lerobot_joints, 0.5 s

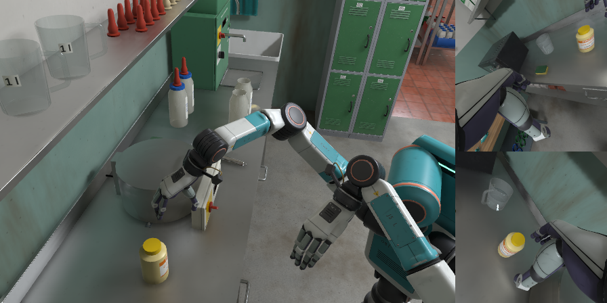R joints -19 136 32 75 -68 62 -150, 634 -395 232, -1 0 -100, 97 -25 -1, 85, tips 15 -3 122, 21 97 121, 4 98 123, -12 99 120, -28 96 101. L joints 128 11 -64 97 83 -115 82, 448 -58 293, 0 0 -100, -100 0 0, 93, tips 15 10 122, 21 -103 119, 4 -105 123, -13 -106 119, -28 -102 98. Torso joints 250. Camera 975 303 993, -48 -66 -58, -82 57 3
{"right_j1.pos": -18.6, "right_j2.pos": 136.4, "right_j3.pos": 31.8, "right_j4.pos": 75.4, "right_j5.pos": -67.6, "right_j6.pos": 62.1, "right_j7.pos": -150.3, "right_grip.pos": 92, "right_thumb_x.pos": 14.9, "right_thumb_y.pos": -2.8, "right_thumb_z.pos": 122.1, "right_index_x.pos": 21.2, "right_index_y.pos": 97.4, "right_index_z.pos": 121.0, "right_middle_x.pos": 4.0, "right_middle_y.pos": 98.0, "right_middle_z.pos": 122.9, "right_ring_x.pos": -12.4, "right_ring_y.pos": 98.7, "right_ring_z.pos": 119.6, "right_little_x.pos": -27.7, "right_little_y.pos": 95.7, "right_little_z.pos": 101.4, "left_j1.pos": 127.8, "left_j2.pos": 11.5, "left_j3.pos": -63.5, "left_j4.pos": 97.1, "left_j5.pos": 83.5, "left_j6.pos": -115.4, "left_j7.pos": 82.1, "left_grip.pos": 100, "left_thumb_x.pos": 15.0, "left_thumb_y.pos": 9.7, "left_thumb_z.pos": 122.0, "left_index_x.pos": 21.2, "left_index_y.pos": -103.4, "left_index_z.pos": 119.1, "left_middle_x.pos": 4.0, "left_middle_y.pos": -104.9, "left_middle_z.pos": 122.9, "left_ring_x.pos": -12.5, "left_ring_y.pos": -105.6, "left_ring_z.pos": 119.4, "left_little_x.pos": -28.4, "left_little_y.pos": -101.5, "left_little_z.pos": 98.4, "t1.pos": 249.8}

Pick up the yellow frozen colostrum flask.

{"right_j1.pos": -39.2, "right_j2.pos": 142.1, "right_j3.pos": 47.9, "right_j4.pos": 53.3, "right_j5.pos": -72.1, "right_j6.pos": 64.1, "right_j7.pos": -154.8, "right_grip.pos": 92, "right_thumb_x.pos": 15.0, "right_thumb_y.pos": -3.1, "right_thumb_z.pos": 122.0, "right_index_x.pos": 21.2, "right_index_y.pos": 97.3, "right_index_z.pos": 121.0, "right_middle_x.pos": 4.0, "right_middle_y.pos": 98.7, "right_middle_z.pos": 122.9, "right_ring_x.pos": -12.5, "right_ring_y.pos": 98.1, "right_ring_z.pos": 119.7, "right_little_x.pos": -27.7, "right_little_y.pos": 96.7, "right_little_z.pos": 100.4, "left_j1.pos": 127.7, "left_j2.pos": 11.5, "left_j3.pos": -63.6, "left_j4.pos": 97.2, "left_j5.pos": 83.5, "left_j6.pos": -115.4, "left_j7.pos": 82.2, "left_grip.pos": 100, "left_thumb_x.pos": 15.0, "left_thumb_y.pos": 9.7, "left_thumb_z.pos": 122.0, "left_index_x.pos": 21.2, "left_index_y.pos": -103.4, "left_index_z.pos": 119.1, "left_middle_x.pos": 4.0, "left_middle_y.pos": -104.9, "left_middle_z.pos": 122.9, "left_ring_x.pos": -12.5, "left_ring_y.pos": -105.6, "left_ring_z.pos": 119.4, "left_little_x.pos": -28.4, "left_little_y.pos": -101.5, "left_little_z.pos": 98.4, "t1.pos": 250.7}
